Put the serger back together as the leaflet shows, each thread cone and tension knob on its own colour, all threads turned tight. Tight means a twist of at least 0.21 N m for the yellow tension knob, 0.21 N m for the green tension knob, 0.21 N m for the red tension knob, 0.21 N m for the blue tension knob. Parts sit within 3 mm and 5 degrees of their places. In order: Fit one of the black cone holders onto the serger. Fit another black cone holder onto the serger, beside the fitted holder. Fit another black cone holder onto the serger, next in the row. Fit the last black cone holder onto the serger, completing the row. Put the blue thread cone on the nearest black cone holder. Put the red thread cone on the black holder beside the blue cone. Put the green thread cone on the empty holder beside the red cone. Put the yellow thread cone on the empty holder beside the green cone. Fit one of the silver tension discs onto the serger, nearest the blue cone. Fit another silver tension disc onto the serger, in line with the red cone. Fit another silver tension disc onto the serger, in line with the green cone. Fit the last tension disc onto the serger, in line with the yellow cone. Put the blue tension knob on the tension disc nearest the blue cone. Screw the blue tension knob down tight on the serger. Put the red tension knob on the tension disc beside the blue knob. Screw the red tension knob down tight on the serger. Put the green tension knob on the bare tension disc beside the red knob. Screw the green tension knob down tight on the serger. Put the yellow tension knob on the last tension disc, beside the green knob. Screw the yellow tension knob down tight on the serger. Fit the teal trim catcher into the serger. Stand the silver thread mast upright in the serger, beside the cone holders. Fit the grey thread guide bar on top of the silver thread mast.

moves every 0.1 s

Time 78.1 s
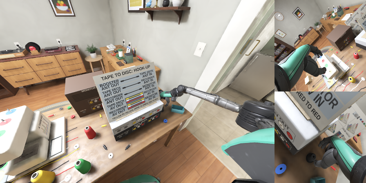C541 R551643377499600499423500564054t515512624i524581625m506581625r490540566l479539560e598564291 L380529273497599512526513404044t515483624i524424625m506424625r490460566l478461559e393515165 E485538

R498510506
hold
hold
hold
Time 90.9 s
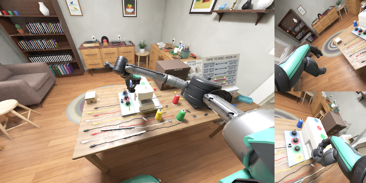C541 R488594367499600501552500586026t516525624i524566625m506567625r490543556l478542551e557554314 L380529273497599512526513404044t515483624i524424625m506424625r490460566l478461559e393515165 E485538

R479523510501511500500
R488531506501507500500
R495530503
R499523501
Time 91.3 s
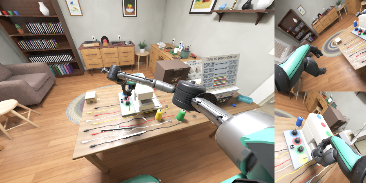C541 R483606369500600501559499581026t516525624i524566625m506567625r490543556l478542551e546558313 L380529273497599512526513404044t515483624i524424625m506424625r490460566l478461559e393515165 E485538

R501513500500500501500
hold
hold
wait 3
R499499499
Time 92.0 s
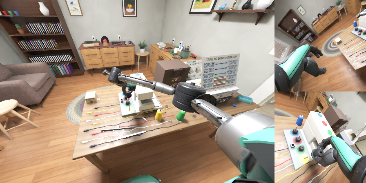C541 R483608369499600501559500581026t516525624i524566625m506567625r490543556l478542551e546560312 L380529273497599512526513404044t515483624i524424625m506424625r490460566l478461559e393515165 E485538

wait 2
R500500500
hold
R501501500
R501505501
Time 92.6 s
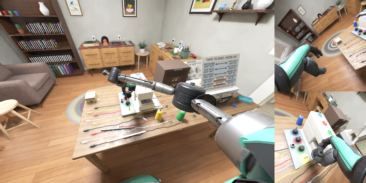C541 R482608369499600501559500581026t516525624i524566625m506567625r490543556l478542551e546560312 L380529273497599512526513404044t515483624i524424625m506424625r490460566l478461559e393515165 E485538

R501512502
R501522502499500500500
R500531503e496509496
R500538502e496511495
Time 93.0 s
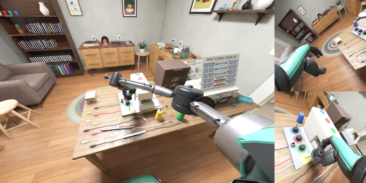C541 R483615370499600500559500581026t516525624i524566625m506567625r490543556l478542551e545563311 L380529273497599512526513404044t515483624i524424625m506424625r490460566l478461559e393515165 E485538

R500539501e496512494
R501532500
R500521500
R500511500
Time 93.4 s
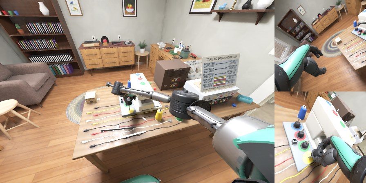C541 R483630370499600500559501581026t516525624i524566625m506567625r490543556l478542551e543567309 L380529273497599512526513404044t515483624i524424625m506424625r490460566l478461559e393515165 E485538

hold
hold
hold
R501500499500500501500
R501501499
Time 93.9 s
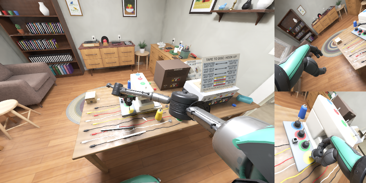C541 R483631370498600500559501581026t516525624i524566625m506567625r490543556l478542551e543568309 L380529273497599512526513404044t515483624i524424625m506424625r490460566l478461559e393515165 E485538

R501503499
R500505500
R500510500
R500514500
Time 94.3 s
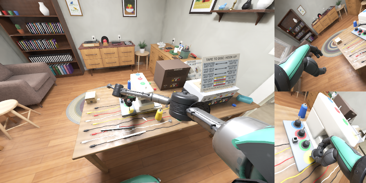C541 R483634370498600500559501581026t516525624i524566625m506567625r490543556l478542551e542569308 L380529273497599512526513404044t515483624i524424625m506424625r490460566l478461559e393515165 E485538

R500519500
R500523500
R500525500
R500525500
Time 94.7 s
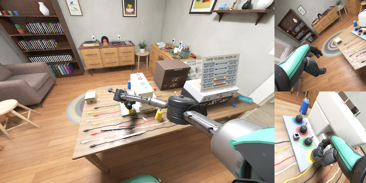C541 R483643370498600500559501581026t516525624i524566625m506567625r490543556l478542551e540572306 L380529273497599512526513404044t515483624i524424625m506424625r490460566l478461559e393515165 E485538

R500521500
R501518499
R500512500
R500506500
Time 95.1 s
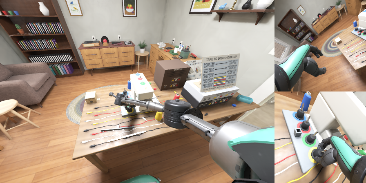C541 R483651370498600500559501581026t516525624i524566625m506567625r490543556l478542551e536575304 L380529273497599512526513404044t515483624i524424625m506424625r490460566l478461559e393515165 E485538

hold
hold
Rt502513497i498492498m500496498
Rt501504499i499497499m500498499
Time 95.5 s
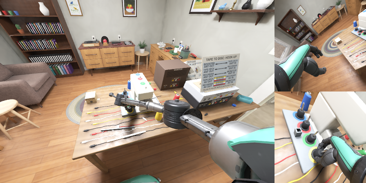C541 R483651370498600500559501581027t516525624i524566625m506567625r490543556l478542551e536575304 L380529273497599512526513404044t515483624i524424625m506424625r490460566l478461559e393515165 E485538

Rt500499500i500501500m500501500
Rt500499500m500501500
Rt500499500i500502500m500502500
Rt500498500i500502500m500503500
Rt500495500i500507500m500506500r500499501l500499501
Rt500494500i500507500m500506500r500499502
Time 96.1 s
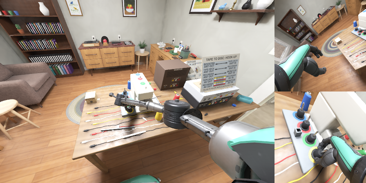C541 R483651370498600500559501581033t515522625i524569625m506571625r490543556l478542551e536575304 L380529273497599512526513404044t515483624i524424625m506424625r490460566l478461559e393515165 E485538

R500500500i500506500r500498506l501498505
Rr500499504l501499504
R500499500r500499507l501498504
R500494500l500500504
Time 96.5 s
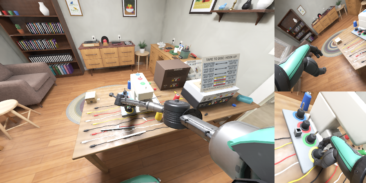C541 R483651370498600500559501581044t515517624i524576625m506576625r490541561l479539555e536575304 L380529273497599512526513404044t515483624i524424625m506424625r490460566l478461559e393515165 E485538

R500487500r500499503e506493505
R500477500r500500502l501500502
R500470500l501500501
R500467500
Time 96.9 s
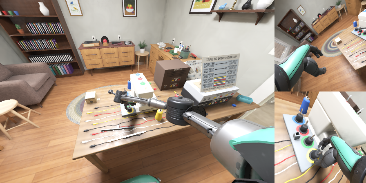C541 R483645370498600500559501581044t515517624i524576625m506576625r490540566l479539559e540572306 L380529273497599512526513404044t515483624i524424625m506424625r490460566l478461559e393515165 E485538

R500468500t500501500
R501474500499500500500
R500482500
R500491500
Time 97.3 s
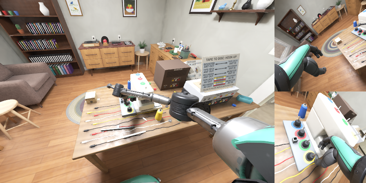C541 R483632370498600500559501581044t516517625i524576625m506576625r490540566l479539559e543569308 L380529273497599512526513404044t515483624i524424625m506424625r490460566l478461559e393515165 E485538

hold
hold
R500492500
R500481500
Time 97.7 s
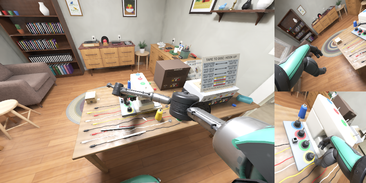C541 R483631370498600500559502581044t516517625i524576625m506576625r490540566l479539559e543568309 L380529273497599512526513404044t515483624i524424625m506424625r490460566l478461559e393515165 E485538

R500467500e507486507
R500457499e507482508
R501450499e508480508
R503448498500499500500e509480507
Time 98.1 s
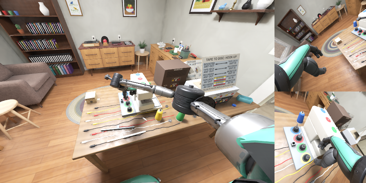C541 R483616370498600500559501581044t516517625i524576625m506576625r490540566l479539559e546561312 L380529273497599512526513404044t515483624i524424625m506424625r490460566l478461559e393515165 E485538

R511453495500497500500
R520460490500494500500
R531469485501491499500
R540475480501489499500
